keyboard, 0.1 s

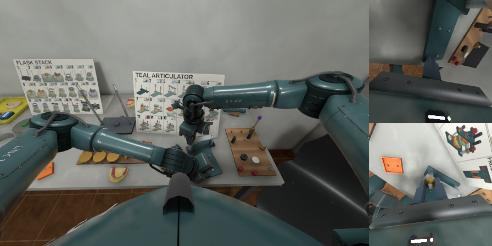R 28 448 330, -1 100 0, 49 0 87, 24. L 87 504 214, 56 81 18, 77 -59 25, 0. Base. Head -2 47. Camera 533, 0 73 69, 100 0 0

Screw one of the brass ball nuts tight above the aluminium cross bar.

R> e1 x24
